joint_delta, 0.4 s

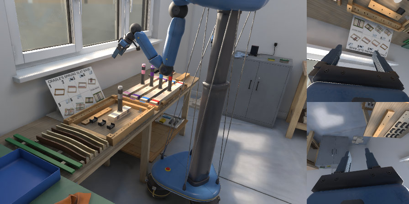R joints 40 1 140 0 -106 1, 386 -473 402, 44 -38 -81, 65 76 0, 44. L joints 38 0 141 -1 -106 0, 388 464 399, 44 37 -82, -63 78 1, 94. Torso joints 830. Base. Camera -1101 1129 790, 76 -51 -41, -53 -85 7

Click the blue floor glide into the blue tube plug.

R500500500500500500500 L520503496509511501500 B500500500
